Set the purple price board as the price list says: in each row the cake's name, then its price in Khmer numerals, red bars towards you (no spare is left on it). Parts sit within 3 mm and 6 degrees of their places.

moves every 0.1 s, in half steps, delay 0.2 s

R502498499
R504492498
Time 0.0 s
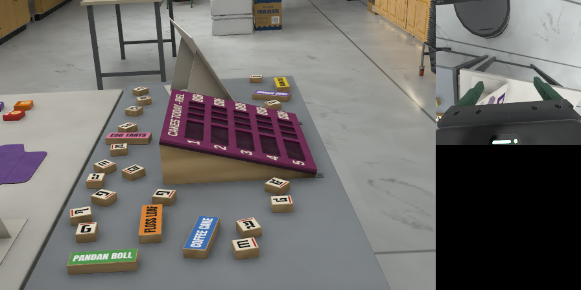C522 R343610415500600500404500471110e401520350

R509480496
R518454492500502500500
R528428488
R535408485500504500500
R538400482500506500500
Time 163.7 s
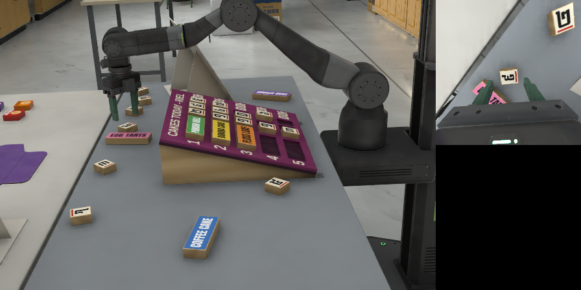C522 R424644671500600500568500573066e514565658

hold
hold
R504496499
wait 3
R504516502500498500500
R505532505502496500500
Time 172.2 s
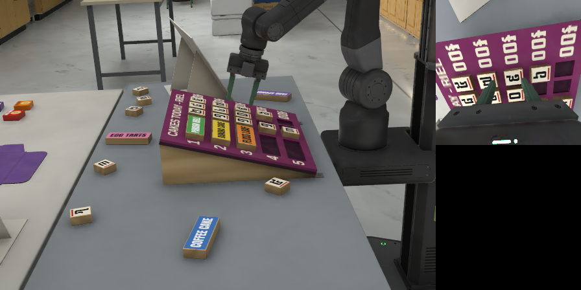C522 R510627650475597500597525494056e598516660

R377474500487556492500
R377476500489560491500
R377476500489562491500
R377476500489564491500
R379474501491566493500
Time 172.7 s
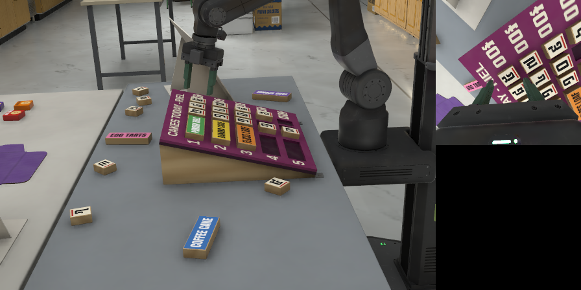C522 R479619650483599500585515449066e572521654

R379476501493566493500
R381484501493564491500
R387508502495560491500
R399536499497556494500
R428572499497552494500
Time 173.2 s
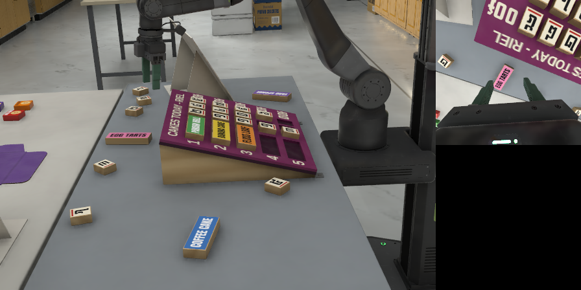C522 R446613649492600500541503409066e541537650

R456600500499548494500
R482606502499538496500
R496594499500528498500
R502566500500516500500
R502540498500506500500
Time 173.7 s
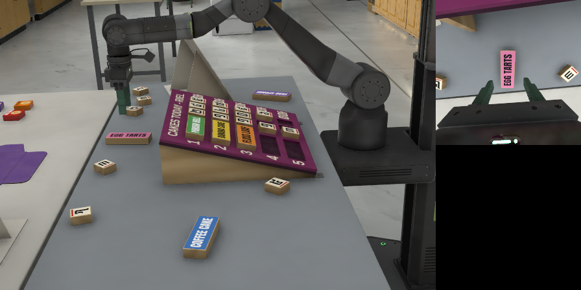C522 R428633649500600500496500400066e520558648

R502516500
R502504500
hold
hold
hold
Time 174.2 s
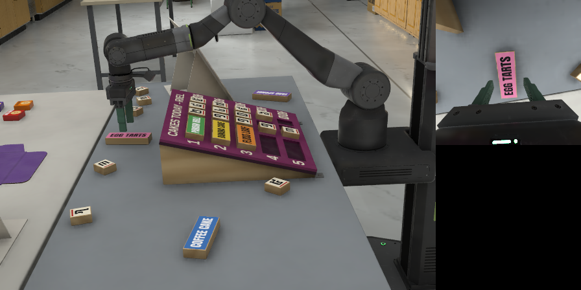C522 R428644649500600500488500401066e518561647

hold
R504498502
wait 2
R502498500
hold
R502500500
R502514502
R502530502
R502538502
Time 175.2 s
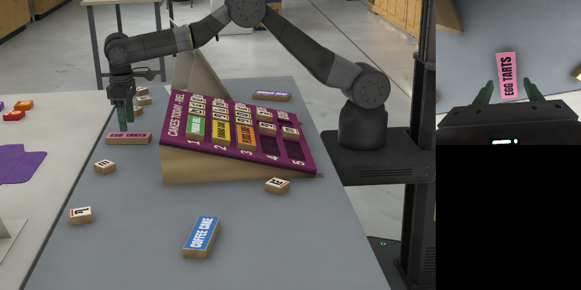C522 R428643649500600500489500401066e518561648

R502536502500502502500
R502526502
R502514500
R502506500
hold
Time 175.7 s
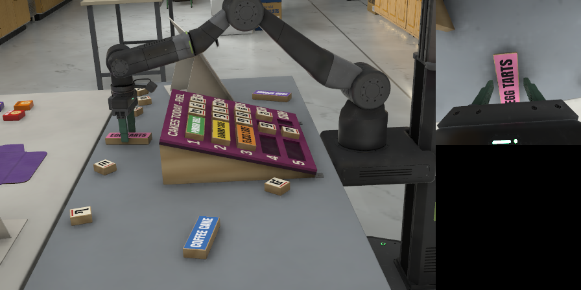C522 R428652650500600500488500401066e516563648

hold
R502498500500500500468
hold
hold
hold
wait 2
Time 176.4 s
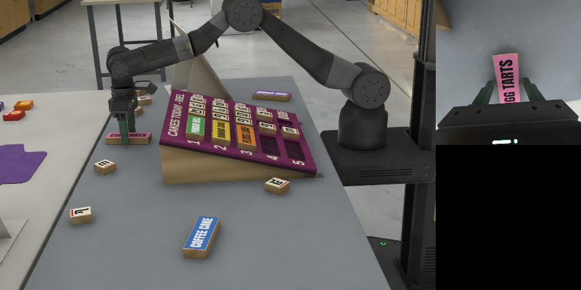C522 R428653650500600500488500401062e516563647

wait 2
R502482500500498500500
R502460500500496500500
R500424500500490502500
R500396500499482504500
R504380501499474504500
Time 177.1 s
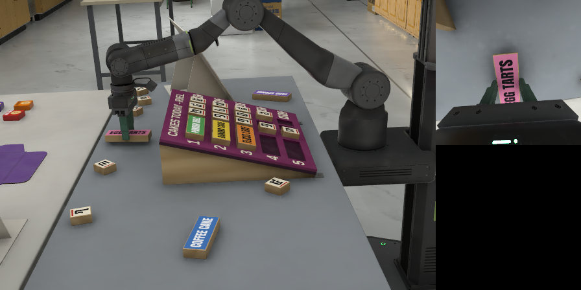C522 R428650650500600500489500401045e517562648

R510378497499468504500
R530386488501464504500
R554402475501462506500
R580436462503460506500
R599468452503458506500
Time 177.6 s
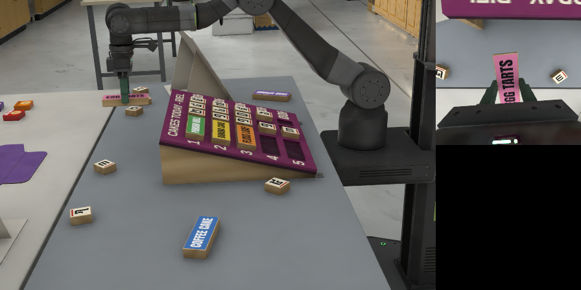C522 R431620649496600499514500401045e526551648

R608494447503454506500
R610508448503452506500
R612514446505452507500
R612514446505452507500
R612514446507452507500
